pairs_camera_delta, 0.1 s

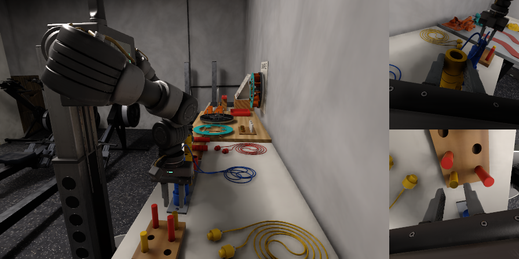R -59 208 632, 2 96 27, -99 -2 14, 33. L -31 42 947, 37 40 -84, -93 12 -35, 32. Base. Camera 474, -2 -96 -26

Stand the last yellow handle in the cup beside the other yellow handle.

R: position x=+0 y=+0 z=+0 | L: position x=+0 y=+2 z=+0 rotation rx=+0.1 ry=+0.0 rz=+0.0 grip=-6 | base forward=+0 left=+0 turn_left=+0.0
